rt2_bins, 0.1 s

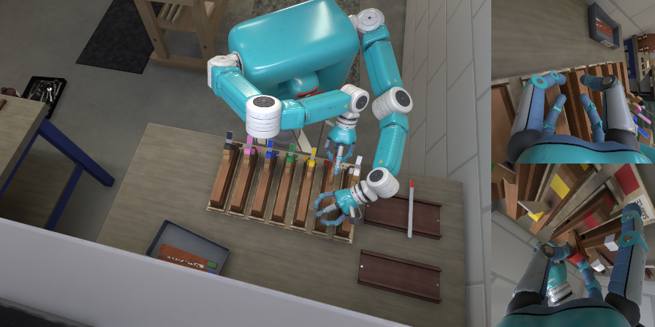R 435 -25 156, 46 -32 -83, 57 82 -1, 5, tips 0 -9 122, 85 0 117, 0 10 122, -85 0 118. L 573 -140 116, -4 -79 -61, 16 -61 78, 35, tips 0 23 123, 24 0 123, 0 -26 124, -23 0 123. Base. Camera 788 -405 1126, -42 9 -90, 35 94 -7

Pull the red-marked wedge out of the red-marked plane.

0 122 133 138 128 128 128 255 128 128 128 126 128 129 128 128 128 128 128 128 127 129 135 129 126 129 119 128 128 128 128 128 128 128 128 128 128 128 128 128 128 128
